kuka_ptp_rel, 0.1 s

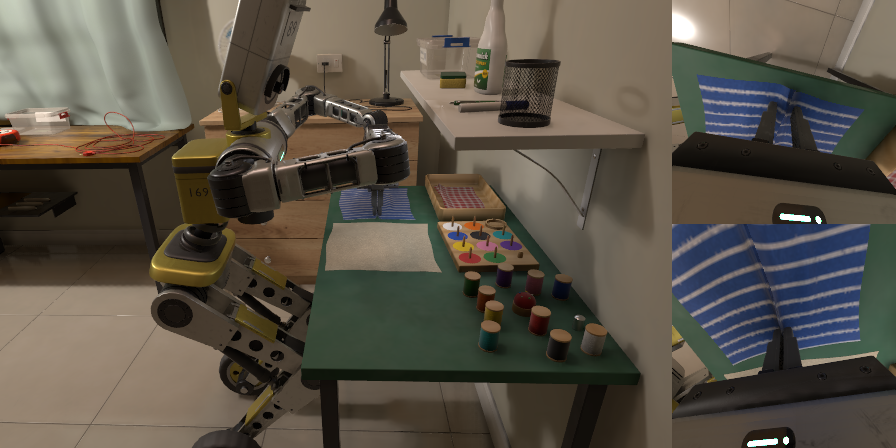R joints 97 -5 -94 88 97 -85 5, 351 111 733, 0 0 -100, 100 -6 0, 2. L joints 120 71 -121 122 -84 83 -45, 359 299 733, 0 1 -100, 100 -6 0, 21. Torso joints 174. Base. Camera 246 -1012 1212, -1 91 -42, 100 0 -3

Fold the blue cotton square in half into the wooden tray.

R: GRIP(0.0)
L: PTP_REL {A1 -0.16, A2 -0.40, A3 0.07, A4 -0.48, A5 0.27, A6 -0.03, A7 -0.17}
L: GRIP(15.6)
